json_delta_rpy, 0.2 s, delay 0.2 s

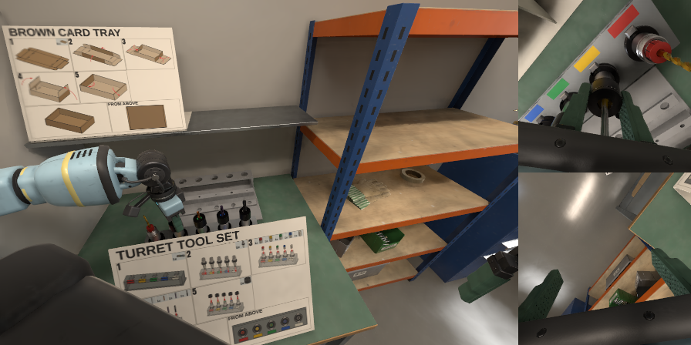R 319 -279 303, 0 1 -100, 17 99 1, 110. L 373 398 144, 0 0 -100, 43 90 0, 36. Base. Camera 114 30 605, 76 28 -58, 34 -94 0

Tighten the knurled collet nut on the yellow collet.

{"left": {"position": {"x": -0.2, "y": 0.6, "z": 0.0}, "grip": 0.42}}
